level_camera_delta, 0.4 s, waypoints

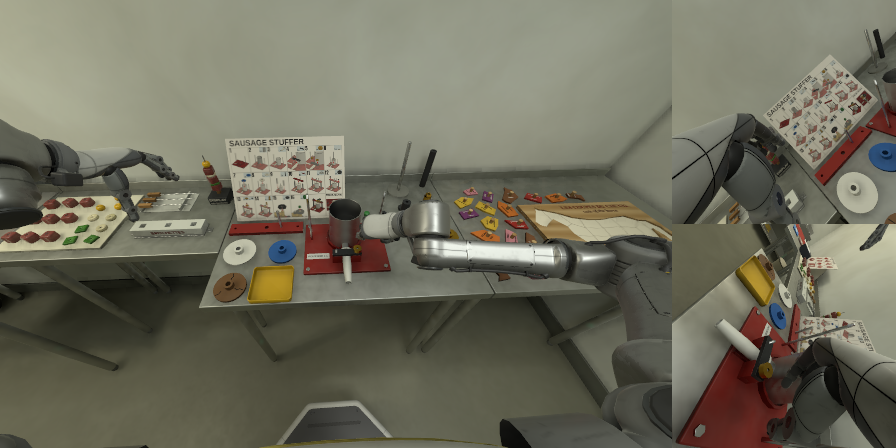R 114 533 447, 10 88 46, -97 0 22, 27, tips 14 21 134, 16 81 136, 7 47 80, -11 43 71. L -405 322 399, 4 98 17, -20 17 -96, 104, tips 9 10 133, 25 -112 135, 6 -113 135, -11 -113 131. Base. Head -3 46. Camera 637, 0 72 69, 100 0 0

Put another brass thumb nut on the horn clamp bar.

R623500499494549505505t499497500i500502500m500500500r500500500 L500500500
